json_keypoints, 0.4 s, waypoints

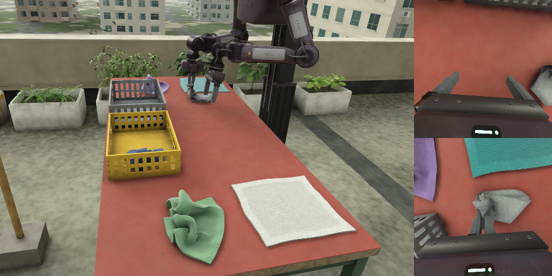R 357 -80 880, 6 -1 -100, -99 13 -6, 6. L 326 161 902, 19 6 -98, 0 -100 -6, 110. Base. Camera 721 1448 1391, -26 -85 -47, -96 27 5
{"right": {"points": [349.4, -78.3, 999.4, 370.0, -81.4, 880.5, 343.9, -77.9, 878.8]}, "left": {"points": [302.9, 153.6, 1019.3, 326.4, 96.4, 897.7, 325.8, 226.1, 906.0]}, "base": [0.0, 0.0, 0.000]}

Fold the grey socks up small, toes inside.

{"right": {"points": [341.4, -76.8, 1001.8, 361.9, -79.9, 883.0, 338.1, -76.7, 881.2]}, "left": {"points": [303.2, 153.7, 1019.2, 326.6, 96.5, 897.6, 326.0, 226.2, 905.9]}}
